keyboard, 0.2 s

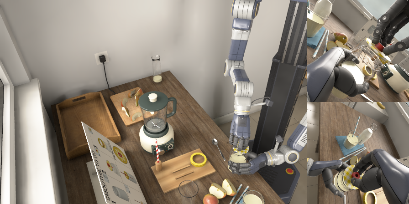R 307 907 777, 1 100 0, -21 0 -98, 14, tips 15 32 124, 21 60 126, 4 61 125, -12 53 122, -27 55 109. L 286 1005 788, -86 16 48, 50 7 86, 56, tips 19 -11 124, 20 -83 124, 4 -82 125, -13 -85 122, -28 -91 109. Base. Camera 1067, -5 64 77, 100 7 0

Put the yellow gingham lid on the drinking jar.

R> a1 f5 w1 k1 l1 x14 L> x15
